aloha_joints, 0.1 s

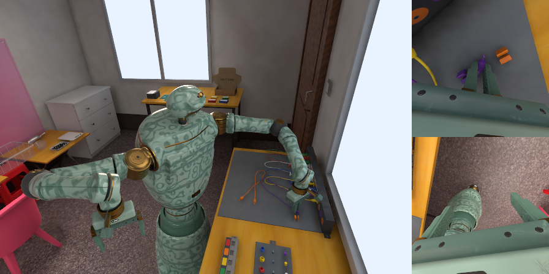R joints 72 109 -39 132 -111 124 -173, 298 -427 259, 0 1 -100, -36 -93 -1, 110. L joints 99 43 -107 86 113 -83 52, 560 270 15, -1 0 -100, -26 -97 1, 12. Torso joints 233. Base. Camera 825 -556 860, -63 61 -48, 71 70 -5
[1.724, 0.757, -1.866, 1.500, 1.969, -1.456, 0.911, 0.10, 1.261, 1.897, -0.679, 2.302, -1.933, 2.161, -3.014, 1.00, 0.233, 0.000, 0.000, 0.000]

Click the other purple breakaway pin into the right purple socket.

[1.742, 0.783, -1.848, 1.526, 1.988, -1.472, 0.866, 0.00, 1.263, 1.898, -0.679, 2.303, -1.931, 2.161, -3.014, 1.00, 0.233, 0.000, 0.000, 0.000]
